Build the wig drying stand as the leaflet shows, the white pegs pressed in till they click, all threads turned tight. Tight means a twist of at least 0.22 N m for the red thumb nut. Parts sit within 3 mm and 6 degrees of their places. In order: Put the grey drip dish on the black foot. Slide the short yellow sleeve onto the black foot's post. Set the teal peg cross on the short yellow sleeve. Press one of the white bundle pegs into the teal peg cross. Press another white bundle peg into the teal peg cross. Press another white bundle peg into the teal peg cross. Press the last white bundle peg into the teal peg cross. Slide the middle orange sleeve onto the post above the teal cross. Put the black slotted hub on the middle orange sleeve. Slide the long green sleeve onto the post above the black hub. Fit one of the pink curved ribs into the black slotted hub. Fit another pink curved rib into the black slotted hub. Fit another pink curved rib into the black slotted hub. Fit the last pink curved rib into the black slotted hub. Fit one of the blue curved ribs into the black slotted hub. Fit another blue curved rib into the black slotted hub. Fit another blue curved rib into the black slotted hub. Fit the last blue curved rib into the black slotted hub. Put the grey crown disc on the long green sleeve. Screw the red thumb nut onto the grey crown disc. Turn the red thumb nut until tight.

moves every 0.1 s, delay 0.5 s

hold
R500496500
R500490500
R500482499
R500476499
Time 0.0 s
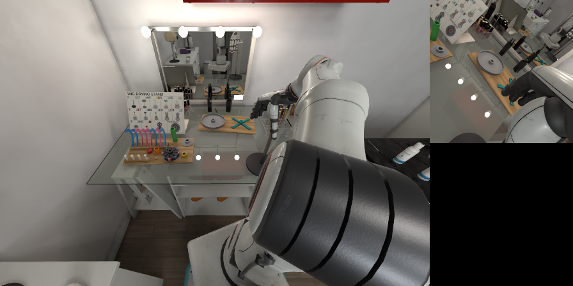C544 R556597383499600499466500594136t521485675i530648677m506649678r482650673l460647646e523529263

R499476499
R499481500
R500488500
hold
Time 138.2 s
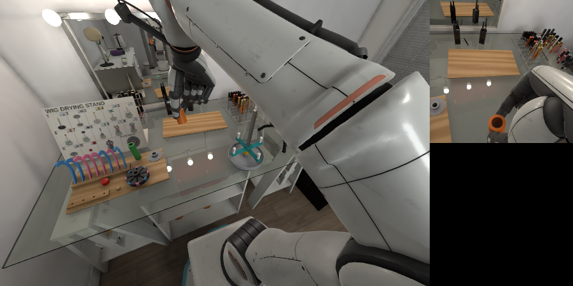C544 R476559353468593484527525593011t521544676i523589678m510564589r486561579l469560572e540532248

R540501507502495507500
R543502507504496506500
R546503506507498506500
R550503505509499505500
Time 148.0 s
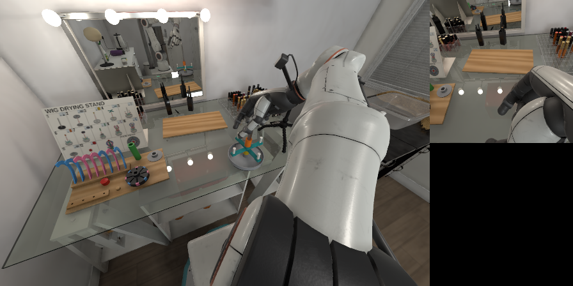C544 R517582354444577470484526595029t521531677i522602678m509562605r486557594l470556585e518532248

R454518499502506490500
R457517498504507490500
R458517496506508490500
R460516494508509491500
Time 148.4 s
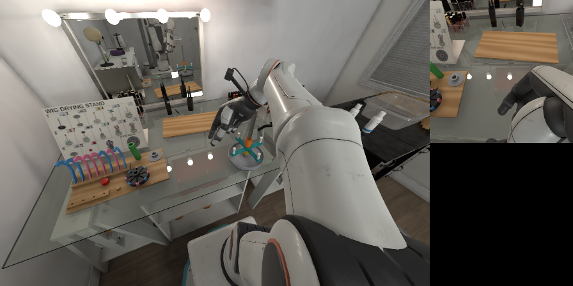C544 R493594355452578460485538591029t521531677i522602678m509562605r486557594l470556585e527532246

R462515494510508493500
R462516493512508496500
R463518492513507500500
R464518491513506502500
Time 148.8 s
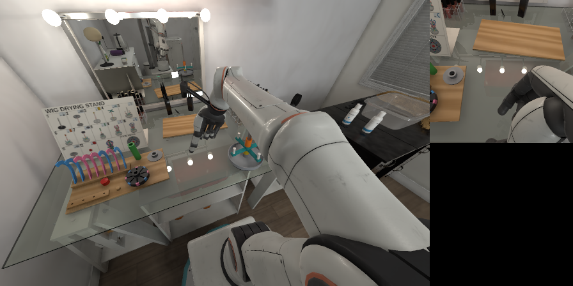C544 R474603354463586465499538593029t521531677i522602678m509562605r486557594l470556585e536532247

R466519491513504506500
R468519492512501510500
R470519492511499512500
R463522492509498511500
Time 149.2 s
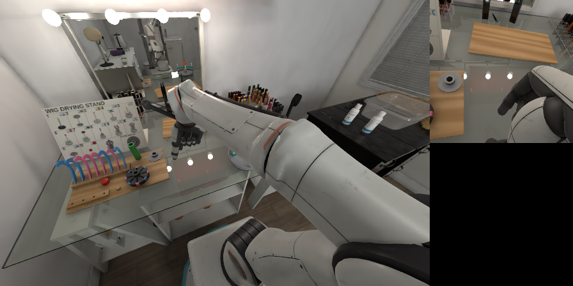C544 R457611352469594483514523596029t521531677i522602678m509562605r486557594l470556585e544532251

R454526493506497509500
R452527496503498506500
R455524498
R465518499
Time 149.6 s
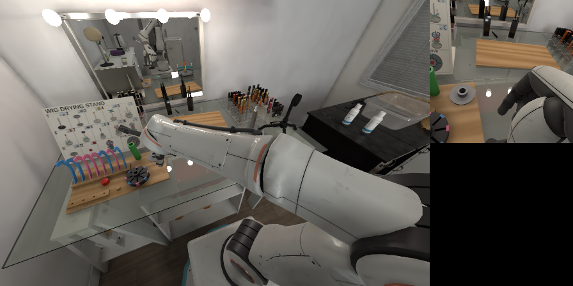C544 R442619350461592502517505598029t521531677i522602678m509562605r486557594l470556585e547532256

R478511500
R490505500
hold
hold
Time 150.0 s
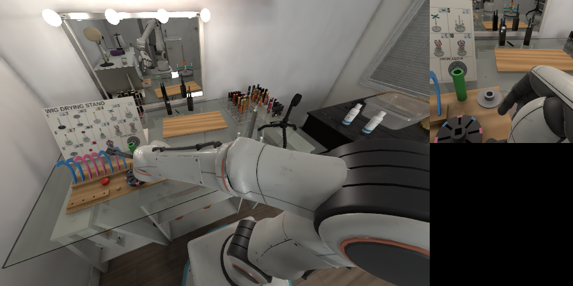C544 R423630347451587508514499599029t521531677i522602678m509562605r486557594l470556585e533529267

R501499500
hold
hold
hold
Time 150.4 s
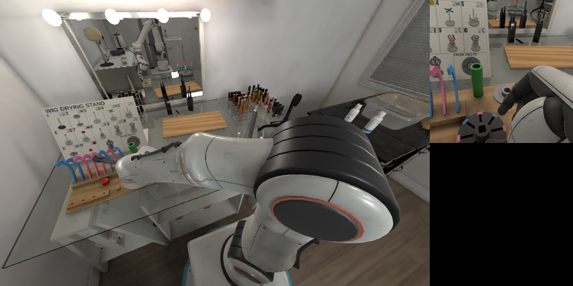C544 R414635347451587508515499599029t521531677i522602678m509562605r486557594l470556585e526529271

R502499501
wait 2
R499501500
R496503501499501501500
R492507501
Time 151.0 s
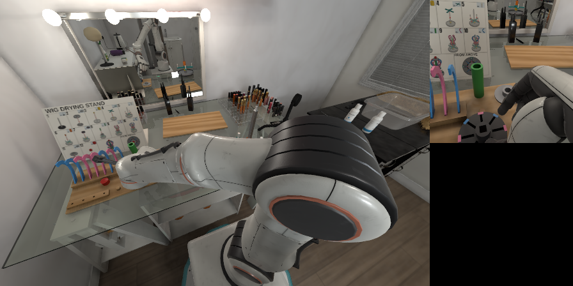C544 R414634347451587508514499599029t521531677i522602678m509562605r486557594l470556585e526529271

R490510501
R489512501
R490513501
R493511501
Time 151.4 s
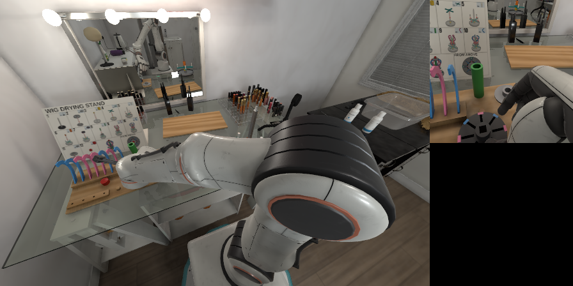C544 R413635347450587507515500599029t521531677i522602678m509562605r486557594l470556585e525529271

R496508501
R498505501
R499503500
hold
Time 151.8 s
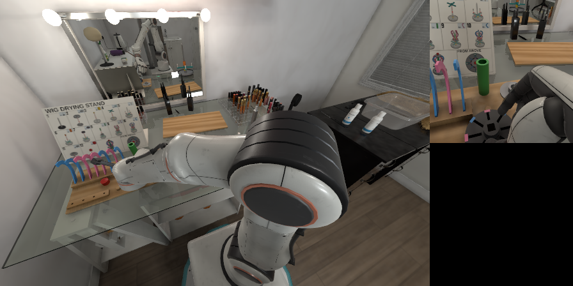C544 R408641348451587507515500599029t521531677i522602678m509562605r486557594l470556585e518529274

hold
Rt500503500i500496500
Rt500505500i500494500
Ri499494500
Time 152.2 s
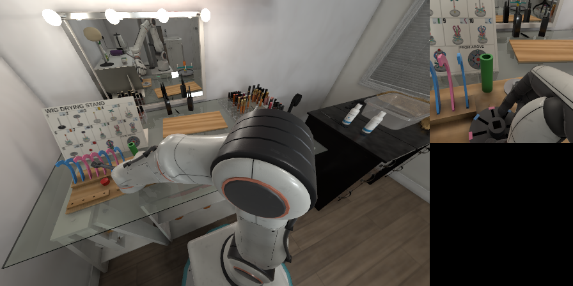C544 R406643348450586507515500599029t521532677i522602678m509562605r486557594l470556585e515530276

Rt499505500i499493500
Rt499505500i500493500
Rt499505500i500493500
Rt499505500i500497499
Rt499505500
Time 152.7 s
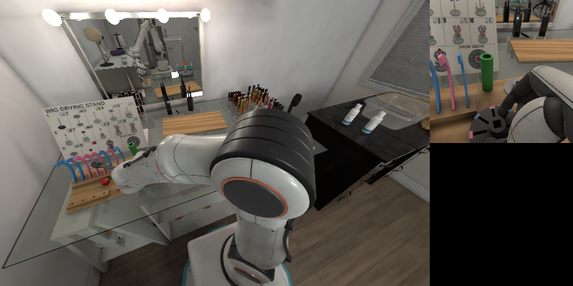C544 R406644348450586507515501599024t522535677i522598679m509562605r486557594l470556585e515530276

Rt499505499
Rt500510497i502486497m500500498r500500498l500500498
Rt501520493i504474492m500499495r500500496l500500496
Rt502524492i505469490l501500496
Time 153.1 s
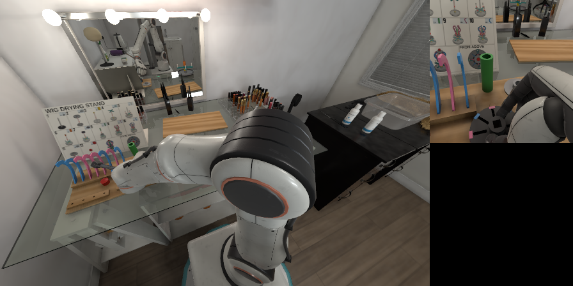C544 R407644348450586507515500599015t522540677i522592679m509562605r486557594l470556585e515530276

Rt501519494i503479493m500500495r500500496l501501496
Ri503479493m500500495r500500496l501501496
Rt501523493i503476492r499500496
Rt500516496i502483495m500500496r499501496l500501497
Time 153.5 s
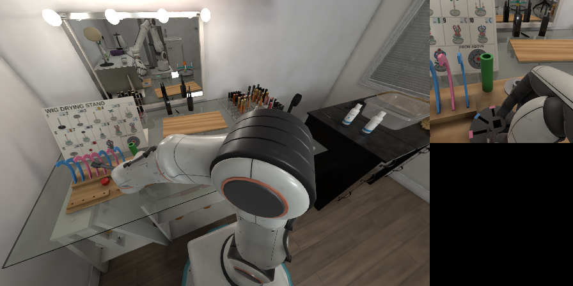C544 R407644348450586507515501599012t522543677i522591678m509562604r486557593l470556584e515530276

Rt500513497i502486496m500500496r500501496l500501497
R501499500m500500496r500501496l500501497
R501496500m500500496r500501496l500501497
R502491500m500501496l500501497
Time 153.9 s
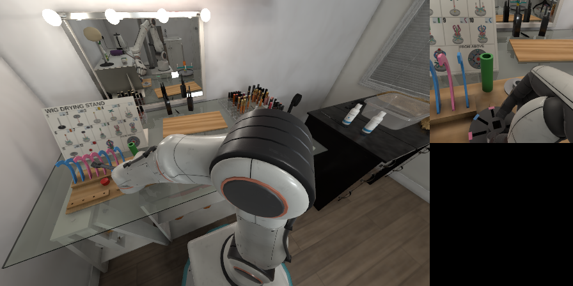C544 R407644348450586507515501599012t522542676i522589678m509562598r486557587l470557578e515530276

R507482501t502516496i503484495r499502498
R514473501t502519495i503481494m500502498l500501499
R526466502t503522494i504478493r499502499
R537462503t503525492i504475491r500502499
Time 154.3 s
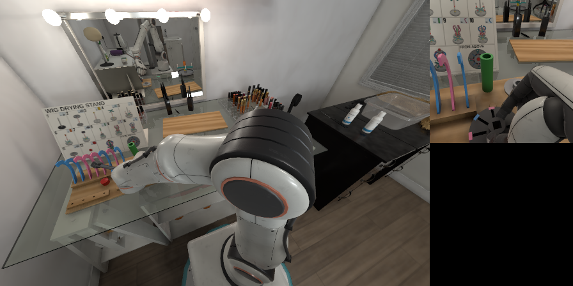C544 R407644348450587507515501599012t522542676i522589678m509562593r486558583l470558575e515530275

R546459504t503528491i504472490
R551459505500500499500t504531490i505469489
R546462507498500495500t504530490
R539465509495501492500
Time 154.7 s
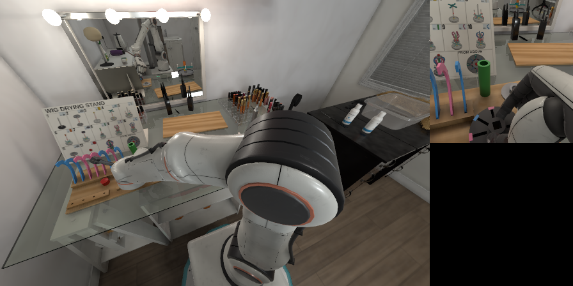C544 R411635348450586507515500599013t521542676i522589678m509564589r486560580l469559572e526529271

R536467510492501491500
R537467510490500490500
R537467511489499491500
R540466511488497494500
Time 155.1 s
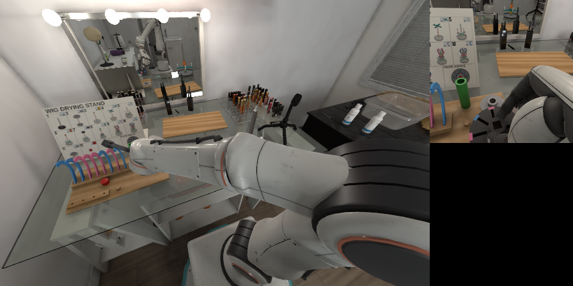C544 R430618351451587507515500599013t521543676i522589678m509564589r486561580l469560572e545531258

R545463512488495497500
R548462511490494500500
R548463509492493503500
R549465508494493505500
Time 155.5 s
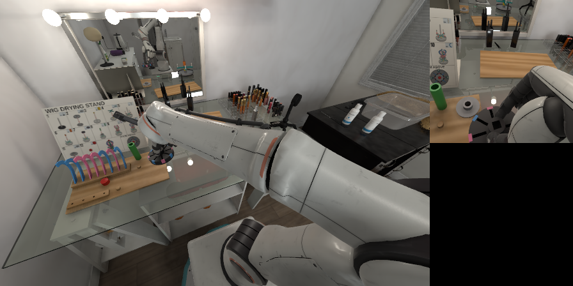C544 R447604354462592496516511598013t521542676i523588679m509564589r486561580l469560572e545532252

R551464507496494506500t505530490
R552464505499496506500
R554462503502497506500
R554462502503498506500
